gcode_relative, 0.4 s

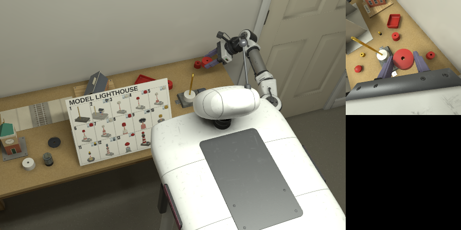R 771 -264 154, 25 66 -71, 93 -36 0, 52. Base. Camera -449 451 1548, 55 -26 -79, -33 -94 7

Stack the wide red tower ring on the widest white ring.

G91 G1 X-41.5 Y57.4 Z50.9 A0.2 B0.3 C6.7 S42.3
